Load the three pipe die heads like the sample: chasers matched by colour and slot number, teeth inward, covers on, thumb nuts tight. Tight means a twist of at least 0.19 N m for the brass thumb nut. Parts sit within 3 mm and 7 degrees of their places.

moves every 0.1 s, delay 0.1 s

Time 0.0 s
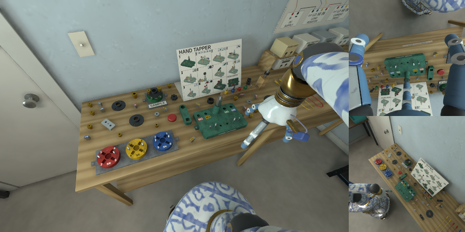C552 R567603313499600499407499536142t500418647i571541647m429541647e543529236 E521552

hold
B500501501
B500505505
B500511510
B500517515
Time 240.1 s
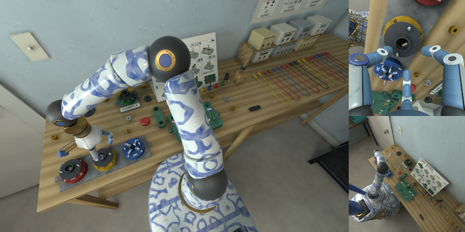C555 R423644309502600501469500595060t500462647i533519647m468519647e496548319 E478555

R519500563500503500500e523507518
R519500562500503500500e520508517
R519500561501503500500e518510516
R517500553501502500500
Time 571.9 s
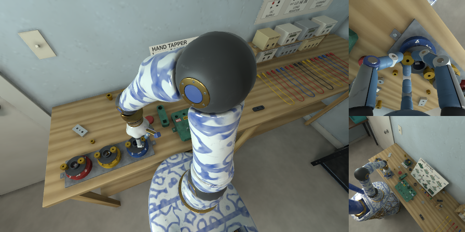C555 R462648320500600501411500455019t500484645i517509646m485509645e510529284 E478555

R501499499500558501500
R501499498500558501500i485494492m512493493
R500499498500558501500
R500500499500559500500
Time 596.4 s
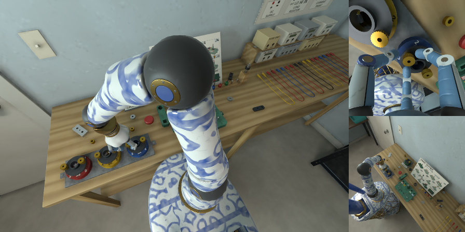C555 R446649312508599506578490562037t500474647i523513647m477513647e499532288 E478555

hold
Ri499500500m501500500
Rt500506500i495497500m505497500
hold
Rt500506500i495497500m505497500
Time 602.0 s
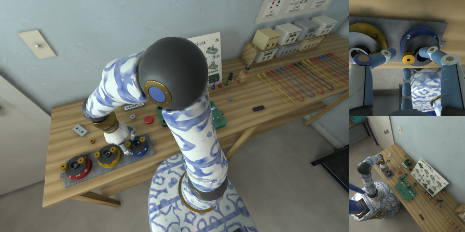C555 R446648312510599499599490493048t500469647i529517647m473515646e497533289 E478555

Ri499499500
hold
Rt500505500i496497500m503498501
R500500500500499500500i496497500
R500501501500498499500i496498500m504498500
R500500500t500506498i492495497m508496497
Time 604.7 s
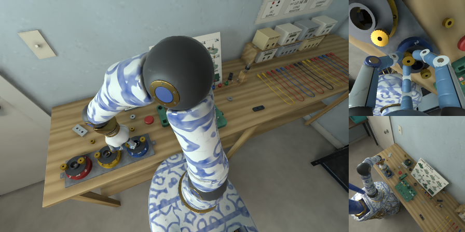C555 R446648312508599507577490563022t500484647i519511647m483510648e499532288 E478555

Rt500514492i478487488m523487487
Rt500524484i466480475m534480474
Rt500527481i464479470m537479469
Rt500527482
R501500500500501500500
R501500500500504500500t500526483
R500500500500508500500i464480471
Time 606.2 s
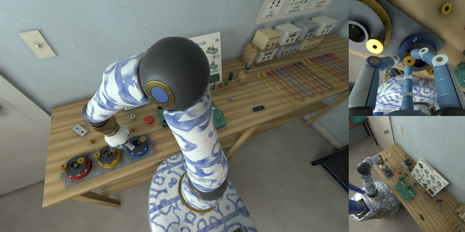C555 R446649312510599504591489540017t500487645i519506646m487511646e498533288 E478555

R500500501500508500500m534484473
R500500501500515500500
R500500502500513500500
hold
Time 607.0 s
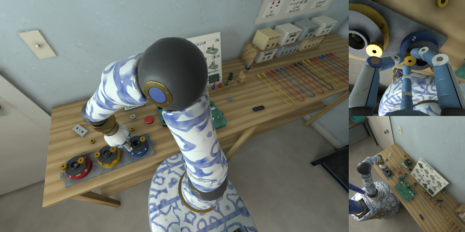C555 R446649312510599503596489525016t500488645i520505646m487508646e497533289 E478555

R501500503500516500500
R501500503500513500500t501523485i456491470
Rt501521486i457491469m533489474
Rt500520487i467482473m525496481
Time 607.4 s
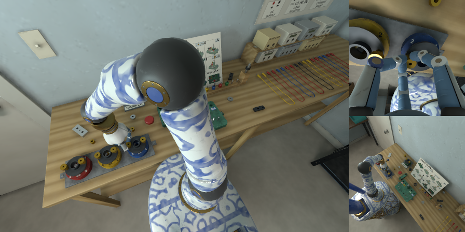C555 R445649313510599501599490510006t500492642i513507645m493493640e497533288 E478555

Rm526497481
Rt500516490i474486480m521495485
R507498496t500506497i493502498m508499496
R507496496t500494502i506511505m493507504
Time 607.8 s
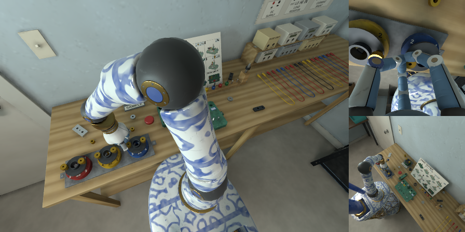C555 R445649313510599501599490509004t500491643i510497641m492492640e497533289 E478555

R506496496t500492501i507513504m493511504
Rt500493501i506513503m494512504
Rt500491501i505513502m491513504
Rt500487502i509514501m486517504
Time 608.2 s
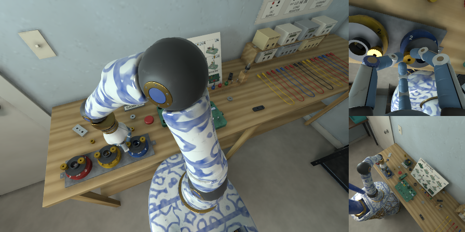C555 R446647312510599501599489509020t500483645i520506646m485499643e497533288 E478555

Rt500488501i511512500m485518503
Ri506505500m491511502
Ri501500500m498504501
Rt500498500m501499500
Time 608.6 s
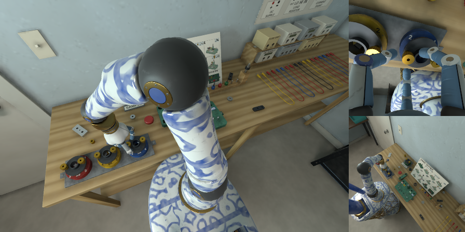C555 R446648312511599501599489510048t500470646i529518646m471517646e498533288 E478555

Rt500499501m502499500
hold
R500500500t500504500i496497500m504498500
R499501501t500505500m504497500
Ri496497500m504497500
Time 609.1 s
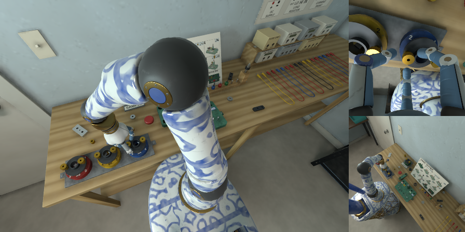C555 R446648312511599501599489510045t500470647i526516647m474515647e497533288 E478555

R500500500500499500500t500505499i494496498m507496498
R501499499500497501500t500501500i499500500m501500500
R500499500500496501500i500500501
R500500500500491500500i501501501m498501501
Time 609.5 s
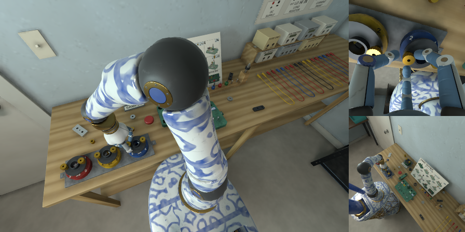C555 R446648312510599501599490512032t500476646i521512646m479512646e498533288 E478555

R500500500500485499500
R501501499500472499500
R502503499500458500500
R501503499500464500500e506499502
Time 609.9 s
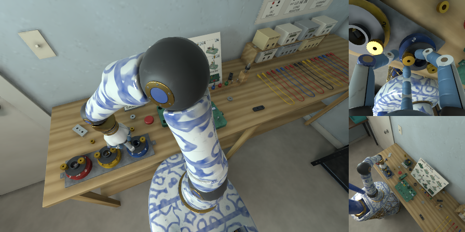C555 R446648312510599504593489535035t500475647i522513647m478513647e498533288 E478555

R500501499500483500500
R500500500
hold
Rt500501500i499499500m501500500
Rt500505500i495497500m505498500
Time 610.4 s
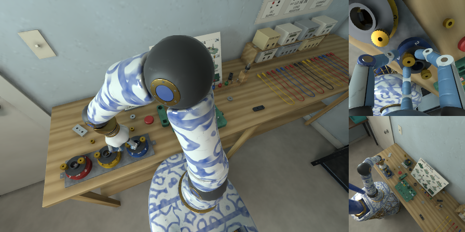C555 R446649312508599506577490563035t500475647i522513647m477513647e499532289 E478555

hold
Rt500505500i495497500m504497500
Rt500505500i495497500m504497500
Rt500505500i499500500m504497500
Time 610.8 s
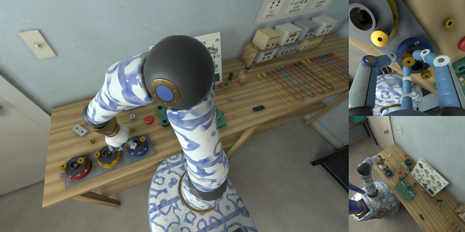C555 R446649312508599506577490563025t500480647i518511647m482511647e499532289 E478555

Rt500505500i500500499m501500500
Rt500505500
Rt500502499i495497498m504498498
Rt500512493i480488490m519488489
Rt500520487i470483481m529482480
hold
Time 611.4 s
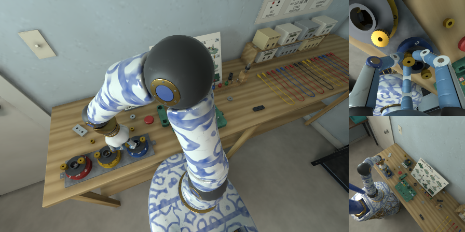C555 R446649312508599506577490563019t500486646i517510647m484509647e499532289 E478555

Rt500519489i473485482m528485482
R500499500500502500500
R501499500500504500500
R501499500500507500500
R500499500500511500500
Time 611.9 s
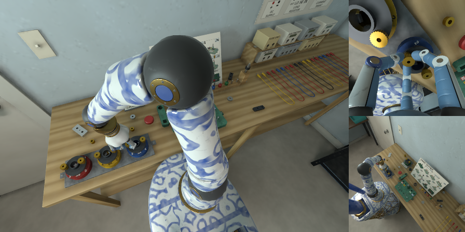C555 R446649312508599506579490561018t500486645i517509646m485509646e499532289 E478555

R500499500500515500500
R500499500500517500500i471487482m526483482
R500499501500513500500
Rt500521488i467489479m526479480
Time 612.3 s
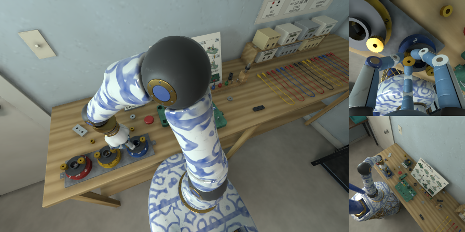C555 R446649312509599504589490544018t500486645i518506646m487512646e499533289 E478555

Rt500524485i463488475m528477476
Rt500526483i460487471m531475472
Rm532477471
R500499501500507500500i459486470m534484473
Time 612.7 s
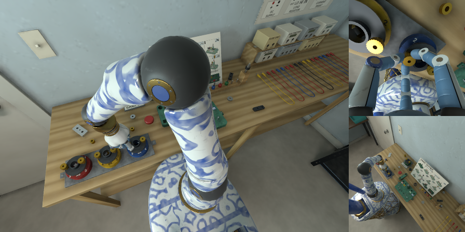C555 R446649312510599504591490540016t500487645i518506646m485505645e498533289 E478555

R500499501500515500500i460487471
R500499501500514500500
hold
R501499502i458489471m532481473
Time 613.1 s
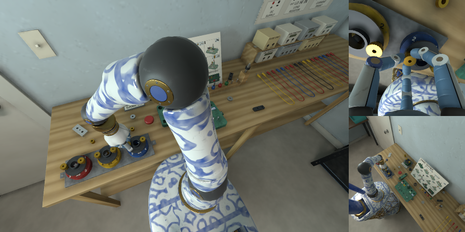C555 R446649312510599502596489526016t500488645i520505646m487508646e498533289 E478555

Rt501524484i457490470
R501499502500501500500
R501499502500507500500
R501499502500515500500
R501499503500515500500t501524485i456491470m533480472
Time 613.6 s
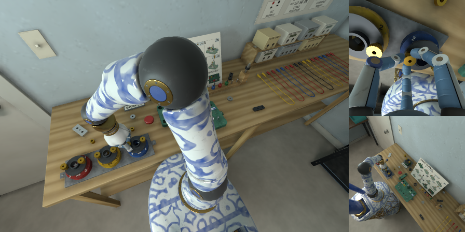C555 R446649312510599502598490519015t500488644i520505646m486504645e498533289 E478555

Rt501520487i456488467m531493478
Rt500520487i467482473m525497482
hold
Rt500518488i471485477m523494483
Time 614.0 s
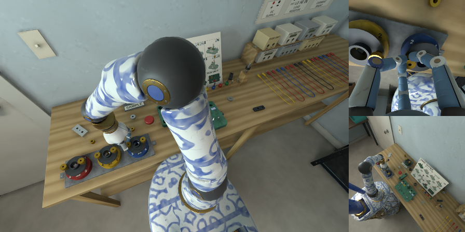C555 R445649313510600501599490509004t500492642i511501644m492493639e497533289 E478555

R507498496t500507496i489500495m509499495
R507496496t500494502i507507504m494506504
R506496496t500491502i510510504m492512505
Rt500491501i509511503m492513505
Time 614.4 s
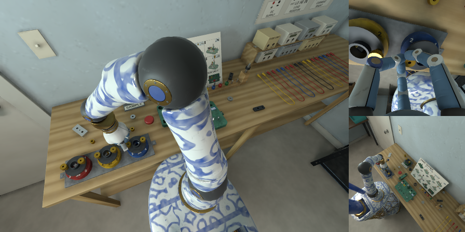C555 R446648313510599501599490509011t500488644i514497644m489492640e498533289 E478555

Rt500487501i511515502m487517505
Rt500487502i513515501m483517504
Rt500489501i509514500m487516502
Rt500494501i502506500m495508501
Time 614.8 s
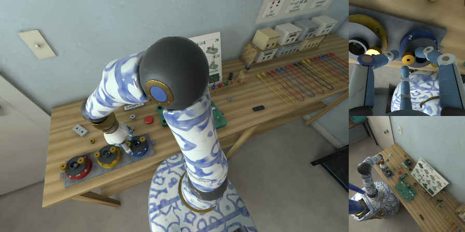C555 R446648312511599501599489509041t500473646i528513646m474511646e498533289 E478555

Ri498500500m501502500
Ri497497500
hold
hold
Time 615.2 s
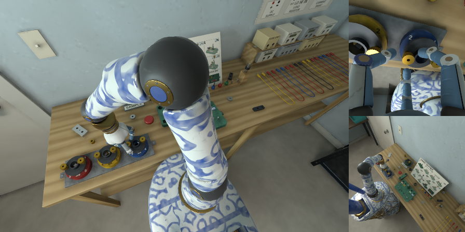C555 R446647312511599501599489509046t500469647i527516646m473516646e498533289 E478555

hold
R500500500t500504500i498499500m502499500
R500500500500499501500t500505500i496498500m504498500
R500500500500497501500
R500499500500495501500t500501500i499500500m500499500
R501499500500489501500t500507498i493496498m507496498
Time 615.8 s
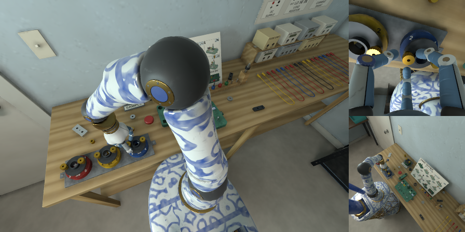C555 R446648313510600501599490512038t500474647i524514646m476514646e498533289 E478555

R501500499500481502500t500501500i499499500m501499500
R501502499499470502500t500504498i495497498m505497498
R501504499499464501500t500497501i502501501m499501501
R501504500500475500500
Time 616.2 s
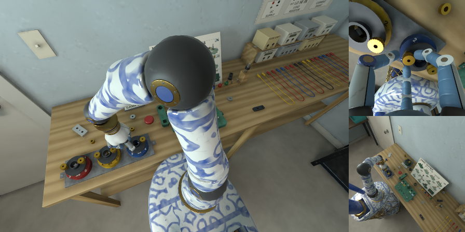C555 R446648312507600503592493538032t500477646i521512646m479512646e500532288 E478555

hold
hold
hold
Rt500505500i496498500m504498500
hold
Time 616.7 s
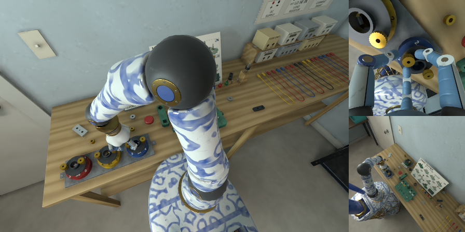C555 R446649312506600504582493557035t500475647i522513646m478513646e500532288 E478555

Rt500505500i496498500m504498500
Rt500505500i496498500m504498500
Rt500505500i496498500m504498500
Rt500505500i499499500m504497500
